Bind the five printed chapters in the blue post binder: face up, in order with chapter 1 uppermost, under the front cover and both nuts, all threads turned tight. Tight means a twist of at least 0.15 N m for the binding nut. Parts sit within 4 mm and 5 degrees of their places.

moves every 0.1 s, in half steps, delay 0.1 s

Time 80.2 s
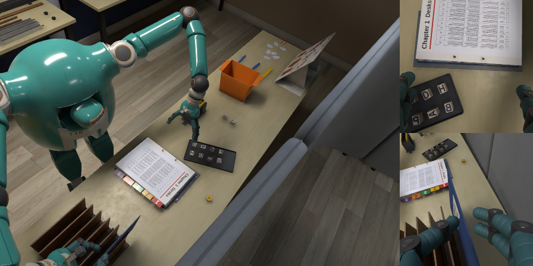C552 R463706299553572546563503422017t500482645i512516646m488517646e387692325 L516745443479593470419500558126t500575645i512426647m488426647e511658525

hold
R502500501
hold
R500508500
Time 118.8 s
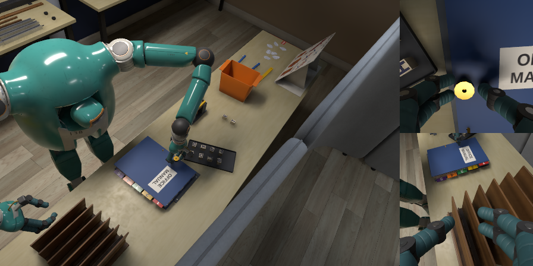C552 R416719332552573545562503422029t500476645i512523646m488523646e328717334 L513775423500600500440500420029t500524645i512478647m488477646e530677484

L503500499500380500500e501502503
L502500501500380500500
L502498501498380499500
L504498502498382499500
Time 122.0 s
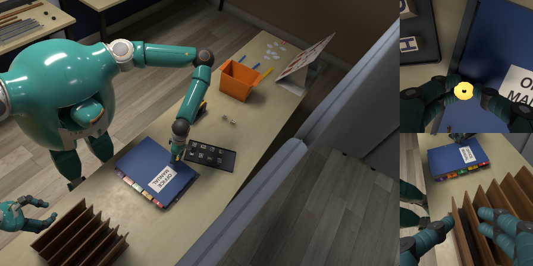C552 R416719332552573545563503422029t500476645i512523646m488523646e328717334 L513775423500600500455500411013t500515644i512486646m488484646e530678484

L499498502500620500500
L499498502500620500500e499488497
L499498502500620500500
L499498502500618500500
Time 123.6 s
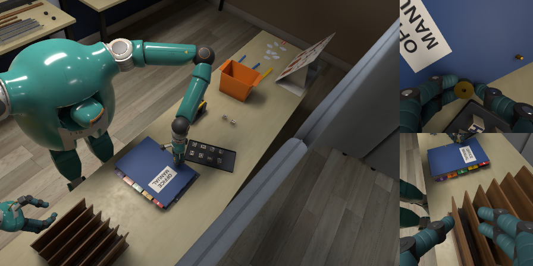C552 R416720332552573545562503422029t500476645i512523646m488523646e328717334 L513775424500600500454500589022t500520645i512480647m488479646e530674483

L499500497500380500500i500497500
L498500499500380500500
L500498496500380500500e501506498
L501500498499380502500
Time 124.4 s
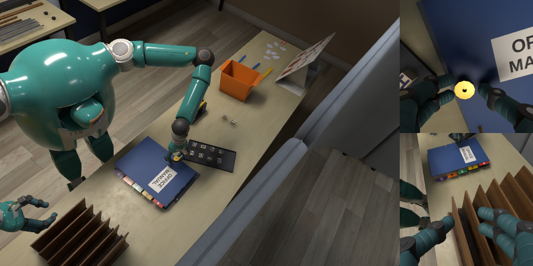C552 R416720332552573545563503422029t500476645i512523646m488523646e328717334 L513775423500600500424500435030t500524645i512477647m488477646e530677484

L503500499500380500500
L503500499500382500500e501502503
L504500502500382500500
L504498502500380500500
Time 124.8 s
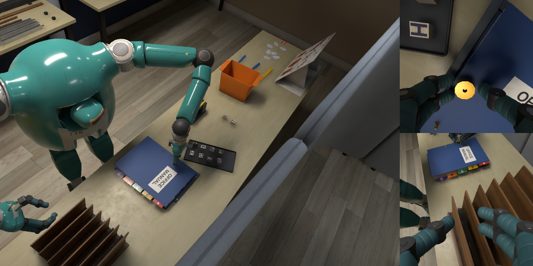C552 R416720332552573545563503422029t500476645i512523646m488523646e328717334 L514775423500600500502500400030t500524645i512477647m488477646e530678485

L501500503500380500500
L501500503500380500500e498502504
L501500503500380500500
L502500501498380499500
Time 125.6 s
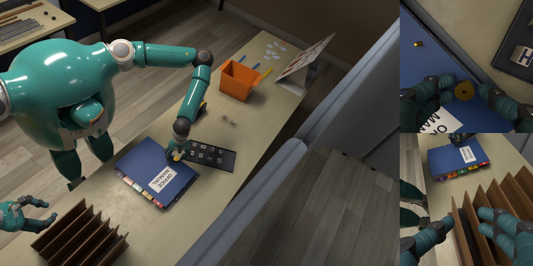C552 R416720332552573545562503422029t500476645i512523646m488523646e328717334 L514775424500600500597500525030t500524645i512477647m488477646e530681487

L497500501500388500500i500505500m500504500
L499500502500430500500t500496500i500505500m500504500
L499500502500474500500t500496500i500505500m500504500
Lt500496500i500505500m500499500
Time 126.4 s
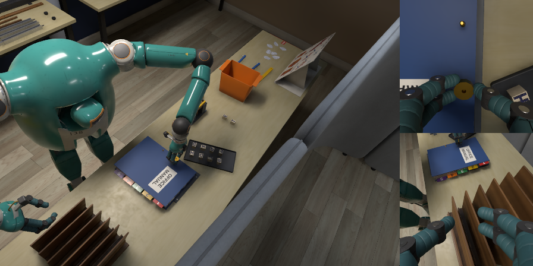C552 R416720332552573545563503422029t500476645i512523646m488523646e328717334 L514775424500600500567500575016t500516645i512484647m488481646e530682488

L503500497500598500500i500517492m500518493
L501500498500602500500t500478489i500518492m500519492
L502498496500602500500t500477488i500519492m500520492
L502498496501602498500t500476488m500521492e501490492
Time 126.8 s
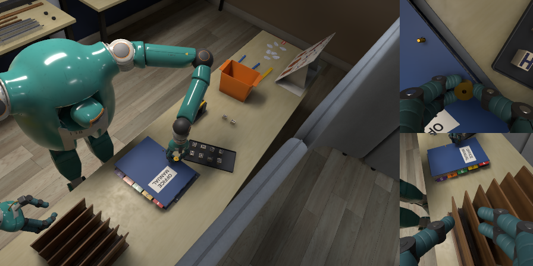C552 R416720332552573545563503422029t500476645i512523646m488523646e328717334 L514775424500600500599500512013t500515644i512486646m488483646e530681488

L499498497501602498500t500473485i500522490m500523490
L499498497500602500500t500471483i500524488m500525488
L499498497500602500500t500470483m500525489
L499498497500596500500e501490494
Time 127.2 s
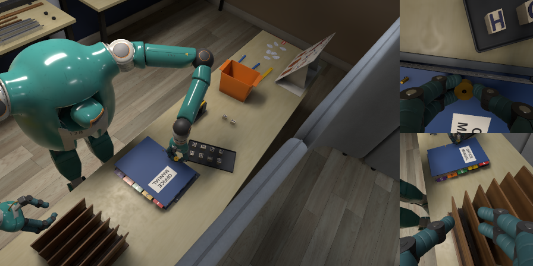C552 R416720332552573545563503422029t500476645i512523646m488523646e328717334 L514775423499600500581501441013t500515644i512486646m488484646e530680486

L498498499500560500500
L498498499500522500500
hold
hold
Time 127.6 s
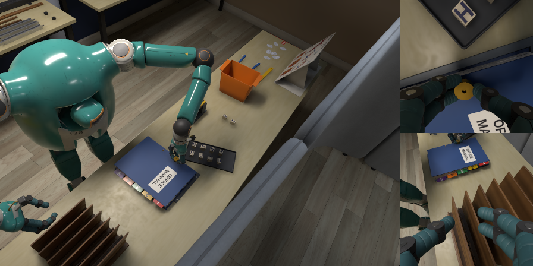C552 R416719332552573545563503422029t500476645i512523646m488523646e328717334 L514775423499600500555501416013t500515644i512486646m488484646e530679485

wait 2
L498498499499550497500
L498498499499600497500
L496498498500620500500e501490494
L498498499500612500500
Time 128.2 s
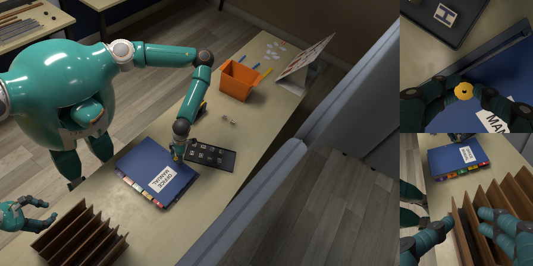C552 R416720332552573545563503422029t500476645i512523646m488523646e328717334 L514775423500600500523500403013t500515644i512486646m488484646e530679485

L498498499500572500500
hold
hold
hold
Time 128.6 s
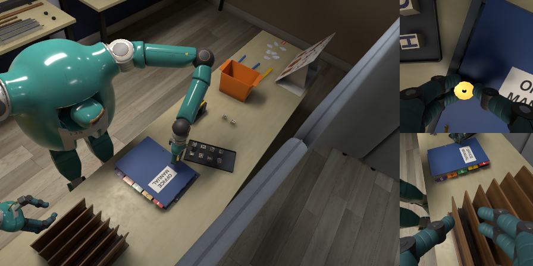C552 R416720332552573545563503422029t500476645i512523646m488523646e328717333 L513775423500600500470500405013t500515644i512485646m488484646e530678484

hold
hold
L500496500
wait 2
L500496500500552500500
L499496502501592498500
L500496500499570497500
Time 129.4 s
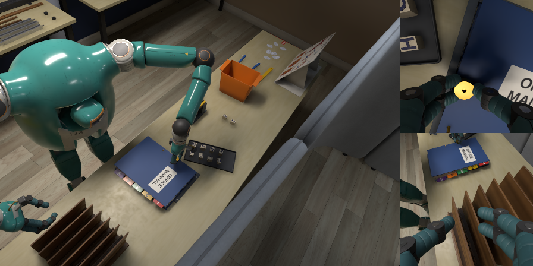C552 R416720332552573545563503422029t500476645i512523646m488523646e328717333 L513775423499600500457500410013t500515644i512485646m488484646e530678484

L500498500498528499500
hold
Li500517493m500528487
L497498503502506501500
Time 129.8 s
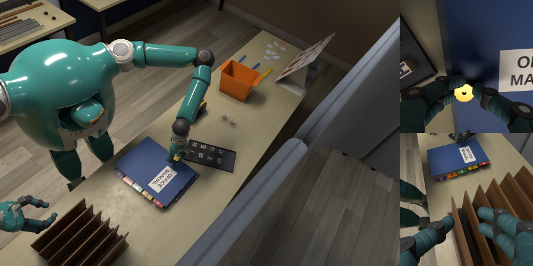C552 R416720331552573545562503422029t500476645i512523646m488523646e328717334 L514775422500600500432500427011t500515644i512491644m488482647e530678484

L496498505502532501500e500490496
L496498505500556500500
L496498505500544500500t500470482i500514493m500528486
hold
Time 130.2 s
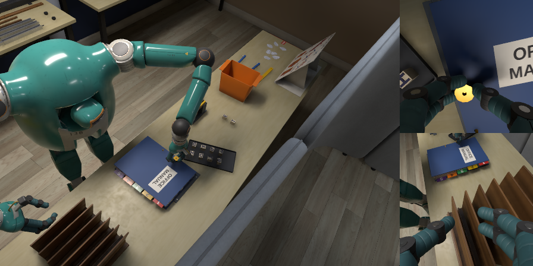C552 R416720331552573545562503422029t500476645i512523646m488523646e328717334 L514775422501600500418500443010t500515644i512493644m488482647e530676483

hold
hold
Lt500484493i500506497m500516494
Lt500501500i500501500m500501500
Lt500501500i500499500m500499500
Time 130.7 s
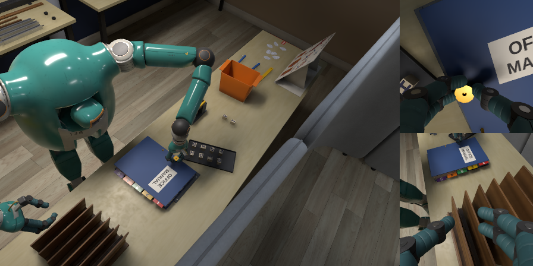C552 R416720331552573545563503422029t500476645i512523646m488523646e328717334 L514775422501600500414500449011t500515645i512492644m488481647e530676483

Lt500502500i500498500m500497500
L496500505501502503500t500502499i500497499m500497499
Lt500505499i500490500m500496499
Lt500506500i500488501
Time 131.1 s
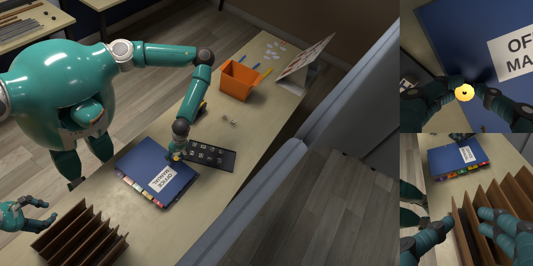C552 R416720332552573545563503422029t500476645i512523646m488523646e328717334 L513775422500600500413500450019t500519645i512488645m488478647e530676484

Lt500504501i500487502m500499500
L499490502t500504501i500490501m500499500
L499472502i500496501
L499458502500488500500t500504500i500497500m500497500
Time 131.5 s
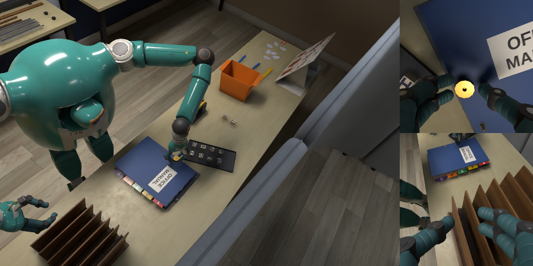C552 R416720332552573545563503422029t500476645i512523646m488523646e328717334 L513773423500600500413500450032t500525645i512475646m488476647e530676484

L497458501500468500500
L500446500500444500500i500499500
L500422500500426500500
L500418500500422500500e490458522
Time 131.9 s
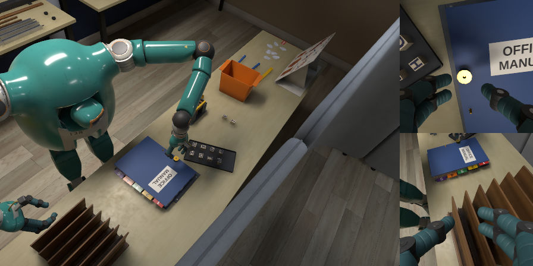C552 R416720332552573545563503422029t500476645i512523646m488523646e328717334 L513762423500600500433500426038t500528645i512473646m488473647e529671488

L499438502500434500500
L500464500502456501500
L500486500502480501500
hold
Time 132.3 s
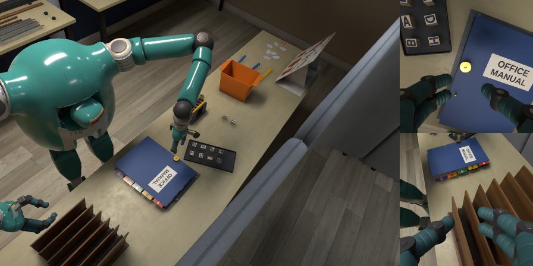C552 R416720332552573545562503422029t500476645i512523646m488523646e328717334 L513750423500600500468500405038t500528645i512473646m488473647e527665491

hold
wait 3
L500502500
hold
L498502499
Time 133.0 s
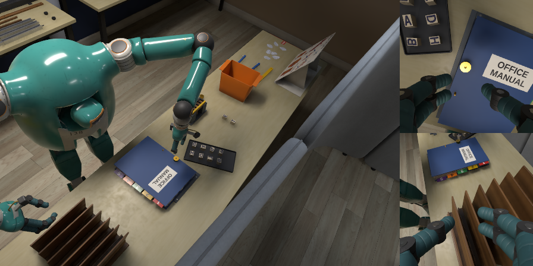C552 R416720332552573545563503422029t500476645i512523646m488523646e328717334 L513750423500600500469500405038t500528645i512473646m488473647e528665491

hold
L500500500
B500500501
B499500511
B498501528
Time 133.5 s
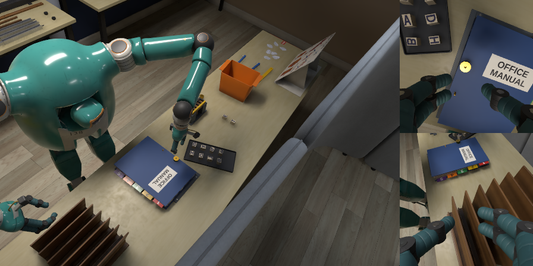C552 R416720332552573545563503422029t500476645i512523646m488523646e329717334 L513750423500600500469500405038t500528645i512473646m488473647e528665491

B496501545
B495501555
B495501556
B496501548
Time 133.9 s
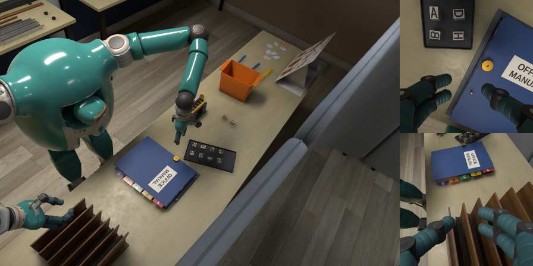C552 R429720336546573551571503430029t500476645i512523646m488523646e342717327 L514750439500600500480500402038t500528645i512473646m488473647e521665508

B498501533
B499501515
hold
hold
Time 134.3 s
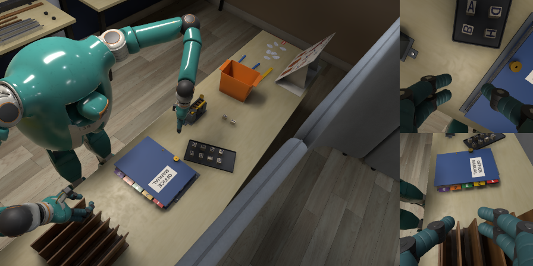C552 R441720341541573555578503438029t500476645i512523646m488523646e355717323 L514750452500600500491500400038t500528645i512473646m488473647e513665522

hold
hold
hold
L511500529500488500500
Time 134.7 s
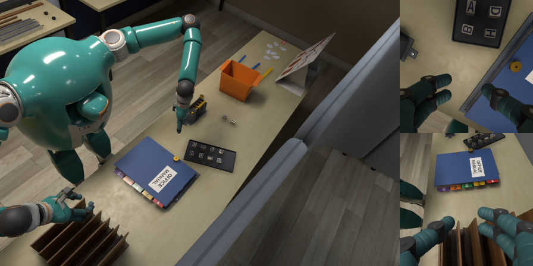C552 R440720341541573555578503438029t500476645i512523646m488523646e354717324 L514750452500600500491500400038t500528645i512473646m488473647e513665521

L524500561500474500500
L536500592500464500500
L542500610500456500500
L545500616500452500500
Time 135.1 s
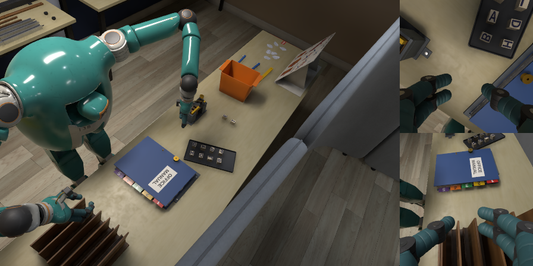C552 R440720341541573555578503438029t500476645i512523646m488523646e354717324 L519750464500600500507500400038t500528645i512473646m488473647e508664532

L546500614500452500500
L546500614500454500500
L545500616500454500500
L545500616500452500500
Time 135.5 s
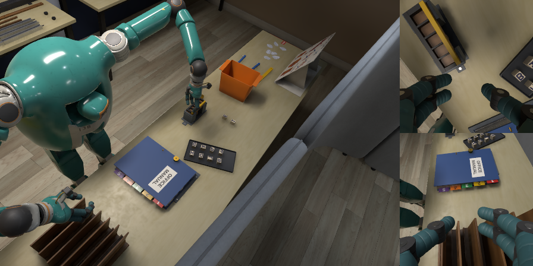C552 R440720341541572555578503438029t500476645i512523646m488523646e354717324 L529750489500600500542500409038t500528645i512473646m488473647e495661548

L546500614500452500500
L546500614500454500500
L545502616500454500500
L545504616501452498500e484502512
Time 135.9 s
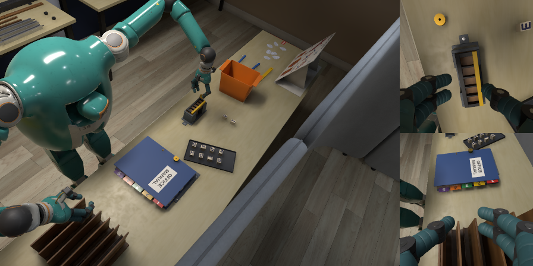C552 R440720341541573555578503438029t500476645i512523646m488523646e354717324 L539750514500600500571500430038t500528645i512473646m488473647e486658554

L544512609503452499500
L536550583500454500500
L522588555500458500500
L512588527503474499500
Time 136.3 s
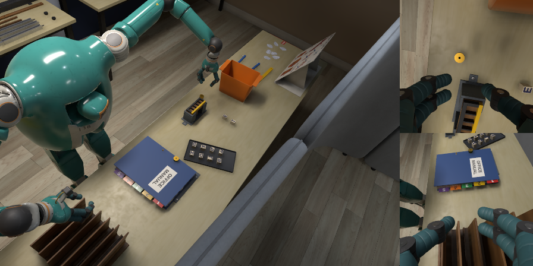C552 R440719341541573555578503438029t500476645i512523646m488523646e354717324 L547755536500600499591500459038t500528645i512473646m488473647e486659555

L505566509
L500536500
L500512500
hold
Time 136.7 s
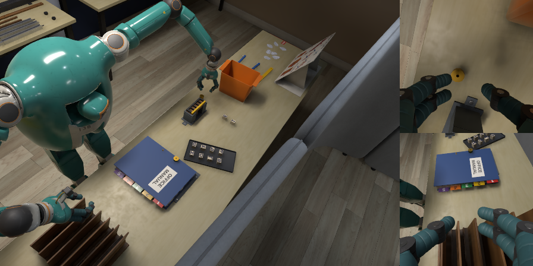C552 R440720341541573555578503438029t500476645i512523646m488523646e354717324 L549770540500600500595500470038t500528645i512473646m488473647e492663551

hold
hold
hold
L486528498t500499500i500501500m500501500
L475558498t500495499i500504499m500504499
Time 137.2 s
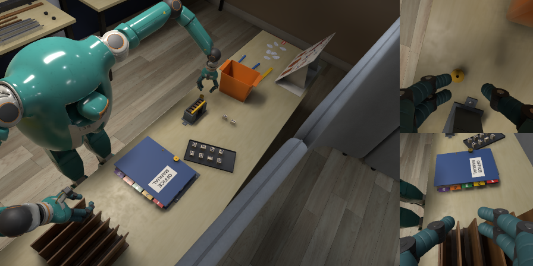C552 R440720341541573555578503438029t500476645i512523646m488523646e354717324 L549770540500600500595500470038t500528645i512473646m488473647e493663551

L480562500t500498500i500501500m500502500
L493548501t500495499i500504499m500504499
L500534500t500499500i500501500m500501500
L500522500t500501501i500500501m500499501
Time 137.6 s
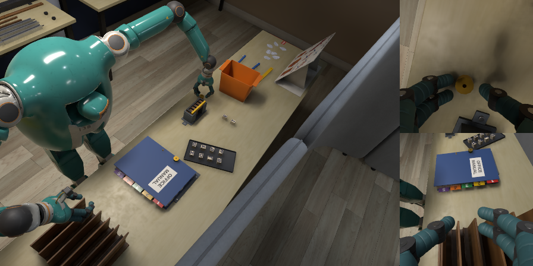C552 R440720341541573555578503438029t500476645i512523646m488523646e354717324 L545782540500600500595500470031t500524645i512476646m488476646e496667549

L500510500
hold
hold
Lt500495500i500505500m500505500
hold
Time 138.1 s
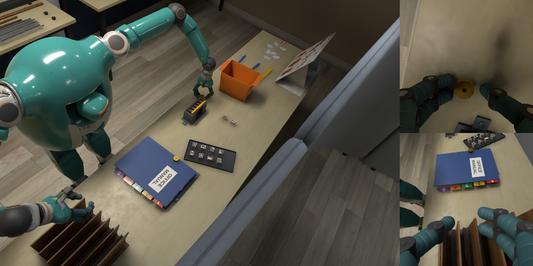C552 R440720341541573555578503438029t500476645i512523646m488523646e354717324 L545784540500600501595500470033t500526646i512476647m488475647e497669548

Lt500494500i500506500m500506500
Lt500494500i500506500m500506500
Lt500495500i500506500m500505500
Lt500494500i500506500m500506500
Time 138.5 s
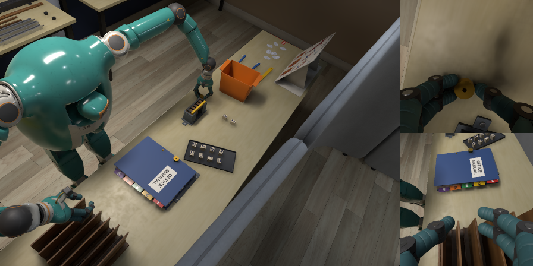C552 R440720341541573555578503438029t500476645i512523646m488523646e354717324 L545784540500600501595500470020t500519646i512482647m488481647e497669548

Lt500497499i500502499m500502499
Lt500493497i500505498m500505498
Lt500489495i500508496m500508496
L500502500t500488495i500509497m500509497
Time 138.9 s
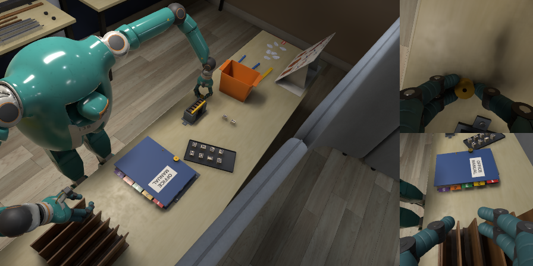C552 R440720341541573555578503438029t500476645i512523646m488523646e354717324 L545784540500600501595500470018t500518646i512483647m488482647e497669548

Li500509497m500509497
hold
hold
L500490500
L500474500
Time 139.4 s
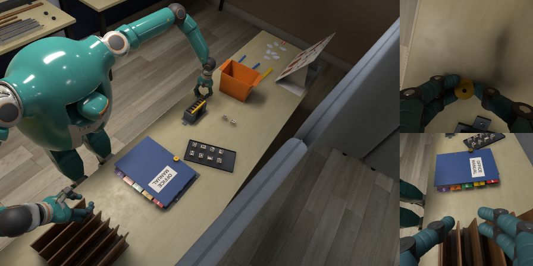C552 R440720341541573555578503438029t500476645i512523646m488523646e354717324 L545784540500600501595500470016t500517645i512484647m488483646e497669548

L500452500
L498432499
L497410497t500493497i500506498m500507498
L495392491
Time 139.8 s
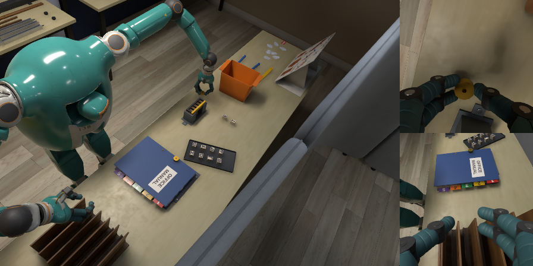C552 R440720341541573555578503438029t500476645i512523646m488523646e354717324 L545775540500600501595500470016t500516645i512484646m488483646e493664551

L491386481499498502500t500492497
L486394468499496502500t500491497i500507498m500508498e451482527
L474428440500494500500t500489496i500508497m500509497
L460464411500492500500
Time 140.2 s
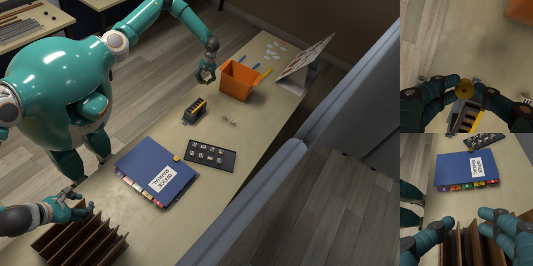C552 R440720341541573555578503438029t500476645i512523646m488523646e354717324 L543751536500600500596500471016t500517645i512484646m488483647e481657557

L453488397499492502500
L453498392499492502500
L451502391499492502500
L451502393497492501500
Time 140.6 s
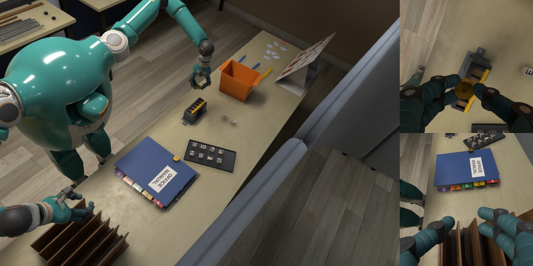C552 R440720341541573555578503438029t500476645i512523646m488523646e354717324 L534746515500600501597500477016t500517645i512484646m488483647e481657557

L451500393498492499500
L453500392500492500500
L454500390499492502500
L453500392499490502500
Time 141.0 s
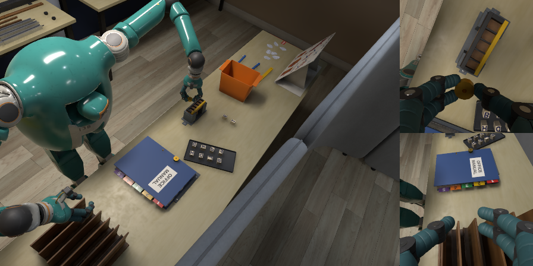C552 R440719341541573555578503438029t500476645i512523646m488523646e354717324 L524746491501600501598499482016t500517645i512484646m488483647e490659551

L451500391499490502500e564514434
L451500393499492502500e566510424
L451500391498492499500e563510412
L451504393500492500500e560516402
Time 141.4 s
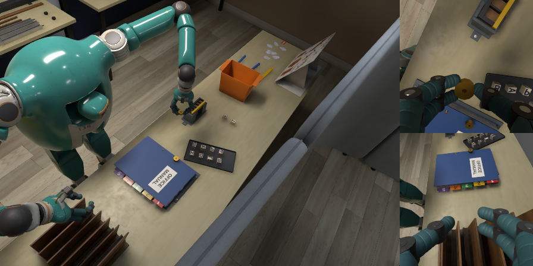C552 R440719341541573555578503438029t500476645i512523646m488523646e354717324 L513746468500600500599500489016t500517645i512484646m488483647e504662537

L453496392500492500500e553512394
L454504395499490502500e544516388
L459530408498490499500e535528395
L467556427498492499500e525538408
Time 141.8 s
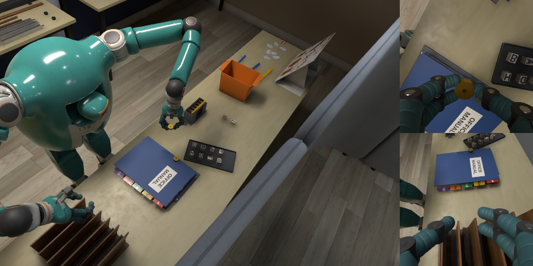C552 R440720341541573555578503438029t500476645i512523646m488523646e354717324 L503747444500600501600500495016t500517645i512484646m488483647e516665514

L479566458
L493556482
L497534497
hold
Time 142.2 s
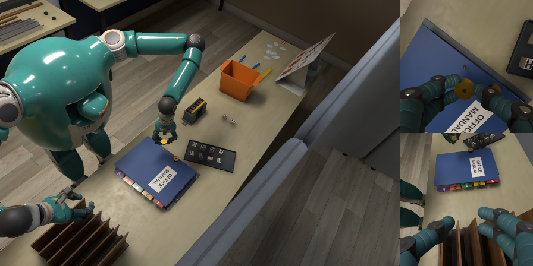C552 R440720341541573555578503438029t500476645i512523646m488523646e354717324 L498759434500600501600500499016t500517645i512484646m488483647e520673499

L500500500
hold
L501504503
L499528506
